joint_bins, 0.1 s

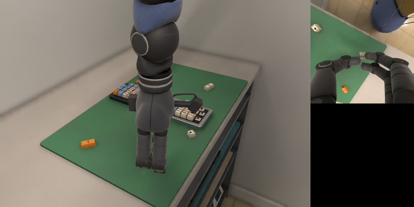R joints 108 12 -113 124 -64 4 58, 538 64 58, 0 0 -100, -79 62 0, 4, tips 0 -15 159, 15 15 161, -15 7 158. Torso joints 694. Base. Camera 194 257 458, 73 -41 -55, -49 -87 -1

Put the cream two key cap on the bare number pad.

129 134 125 129 129 128 106 0 128 128 128 128 128 128 128 128 128 128 128 128 128
